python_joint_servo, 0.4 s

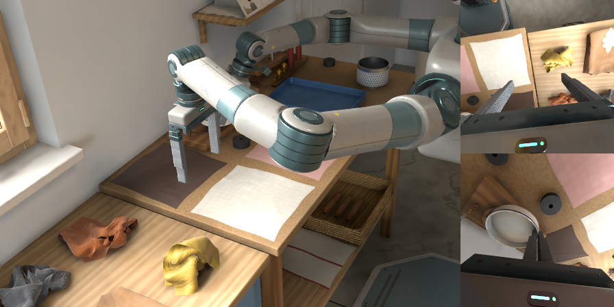R joints 87 5 -84 74 -105 72 -154, 736 131 89, 30 29 -91, -69 72 1, 5. L joints 137 69 -125 95 106 -98 23, 529 532 228, 0 0 -100, 0 100 0, 128. Torso joints 599. Base. Camera -192 1446 990, 48 -69 -54, -85 -53 -7
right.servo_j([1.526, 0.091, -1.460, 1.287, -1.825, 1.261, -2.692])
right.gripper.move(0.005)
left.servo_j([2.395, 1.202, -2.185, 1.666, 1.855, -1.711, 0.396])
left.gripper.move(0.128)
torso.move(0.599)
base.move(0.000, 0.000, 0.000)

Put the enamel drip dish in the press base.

right.servo_j([1.519, 0.000, -1.475, 1.048, -1.856, 1.222, -2.690])
right.gripper.move(0.001)
left.servo_j([2.396, 1.202, -2.185, 1.667, 1.856, -1.712, 0.397])
